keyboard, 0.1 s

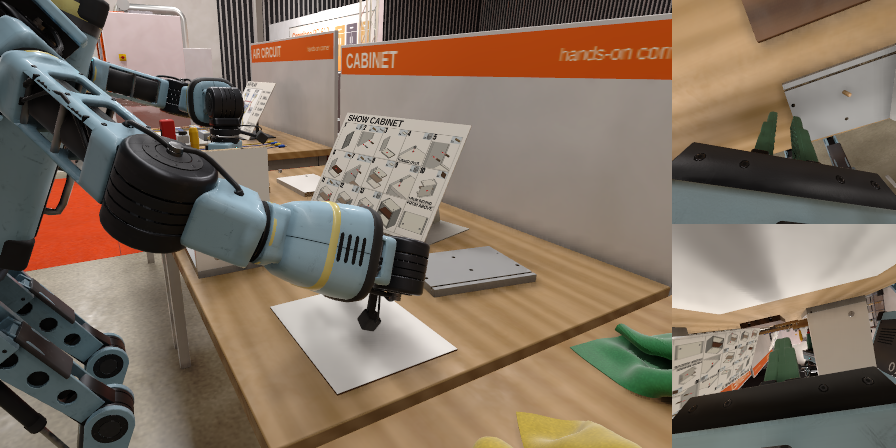R 0 314 697, -42 35 84, -89 1 -45, 0. L -260 276 1012, -2 100 -6, -8 -6 -100, 20. Base. Camera 1139, 0 33 94, 100 -1 0

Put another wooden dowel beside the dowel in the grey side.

L> a6 w23 q2
